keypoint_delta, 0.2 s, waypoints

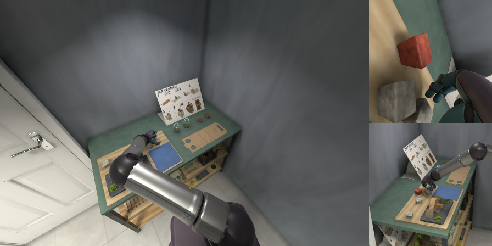R -208 793 616, 52 81 27, -46 0 89, 59, tips 15 9 124, 24 82 125, 6 83 126, -10 40 66, -21 39 60. Camera 840, 0 71 71, 100 0 0

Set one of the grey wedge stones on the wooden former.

R504512502496500507504500492t500503500i500495500m500495500r500500500l500500500
